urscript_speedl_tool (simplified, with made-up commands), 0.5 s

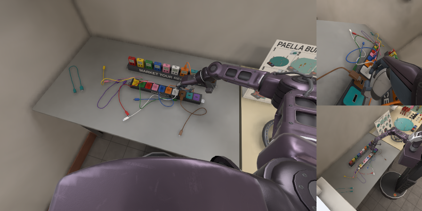R 136 576 382, -9 100 -3, -96 -8 28, 11, tips 14 23 90, 14 56 92, 5 36 62, -8 34 54, -18 33 49. Base. Head 0 63. Camera 1432, 0 89 45, 100 0 0

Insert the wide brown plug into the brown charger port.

speedl(in_tool([0.000, 0.000, -0.002, 0.01, 0.00, 0.00]), a=5)
rq_move(221)
set_thumb([0.000, 0.000, 0.000])
set_index([0.000, 0.000, 0.000])
set_middle([0.000, 0.000, 0.000])
set_ring([0.000, 0.000, 0.000])
set_little([0.000, -0.002, 0.002])
set_base([0.000, 0.000, 0.000])
set_head([0.00, 0.00])
